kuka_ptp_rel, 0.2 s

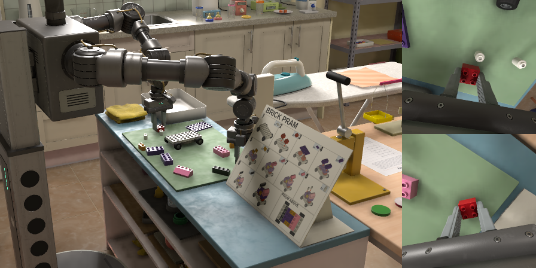R joints 89 35 -114 79 -66 4 -83, 576 -337 30, 0 0 -100, 61 -79 0, 30. L joints 96 11 -125 105 -56 -2 -87, 466 115 35, 0 0 -100, -100 -3 0, 30. Torso joints 703. Base. Camera -426 -1751 842, 47 80 -38, 86 -51 0

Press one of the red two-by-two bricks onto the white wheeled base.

R: PTP_REL {A1 -0.02, A2 0.02, A3 -0.02, A4 -0.09, A5 0.04, A6 0.05, A7 -0.09}
R: GRIP(18.3)
L: PTP_REL {A1 3.38, A2 -1.14, A3 2.59, A4 1.42, A5 -2.17, A6 3.22, A7 2.72}
L: GRIP(18.2)
